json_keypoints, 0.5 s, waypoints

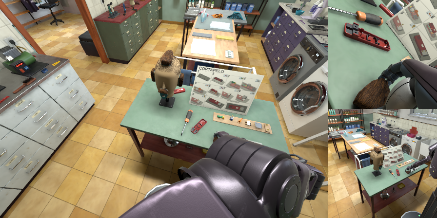R 171 -516 882, 0 0 -100, 88 -48 0, 47, tips 12 10 105, 21 71 105, 5 67 105, -8 34 52, -17 33 47. Base. Head -35 53. Camera 110 -47 1651, 50 -34 -80, -57 -82 0
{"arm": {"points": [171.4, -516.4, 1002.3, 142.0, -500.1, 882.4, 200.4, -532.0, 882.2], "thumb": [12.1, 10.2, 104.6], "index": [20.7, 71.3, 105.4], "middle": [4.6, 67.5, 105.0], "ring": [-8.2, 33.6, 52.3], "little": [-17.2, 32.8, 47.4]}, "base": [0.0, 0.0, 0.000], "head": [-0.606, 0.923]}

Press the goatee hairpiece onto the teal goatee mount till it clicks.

{"arm": {"points": [170.2, -516.1, 1038.0, 147.4, -503.4, 918.1, 192.5, -528.2, 918.0], "thumb": [15.1, 36.9, 98.8], "index": [18.7, 53.3, 103.4], "middle": [4.9, 55.6, 102.1], "ring": [-8.1, 33.5, 49.2], "little": [-17.5, 32.9, 44.2]}, "base": [0.0, -0.1, 0.000]}
